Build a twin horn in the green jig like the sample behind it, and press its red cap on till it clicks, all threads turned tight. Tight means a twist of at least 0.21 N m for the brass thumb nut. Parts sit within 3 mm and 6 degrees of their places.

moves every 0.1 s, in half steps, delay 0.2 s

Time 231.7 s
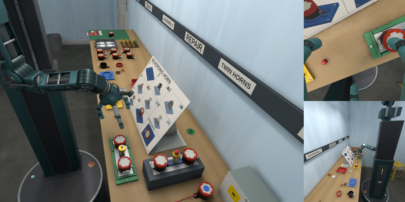C537 R470646417519598499443510419124t500430653i561535653m439535653e385597405

R485534571500486522500t500507500i489494500m511494500
R490534549502490514500t500507500i490494500m510494500
R494528529503494508500t500508500i490494500m510494500
R496514512t500508500i490494500m510494500
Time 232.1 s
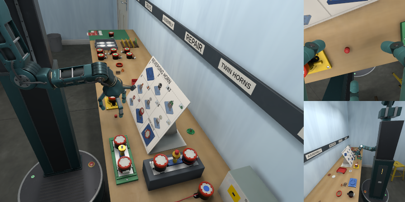C537 R467652433503600499451501413105t500436652i551529652m449529653e391597407

Rt500508500i490494500m510494500
Rt500508500i490494500m510494500
R501500498t500509500i490494500m510494500
Rt500512500i490494500m511494500
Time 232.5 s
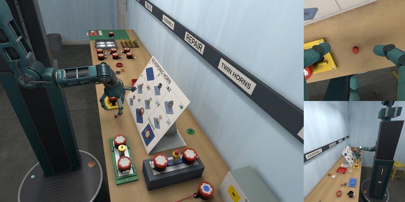C537 R466656437500600500453500412080t500445652i539523652m461523653e393596408

Rt500512500i489494500m511494500
R500500500t500512500i489494500m511494500
Rt500512500i495497500m505497500
Rt500512500i495497500m504497500
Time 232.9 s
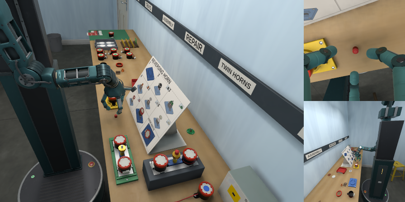C537 R466656437500600500453500412050t500460653i526515653m474515653e393596408

Rt500512500
Rt500503499i493496498m507496498
Rt500499500i499499500m501499500
Rt500502499i498499499m502499499
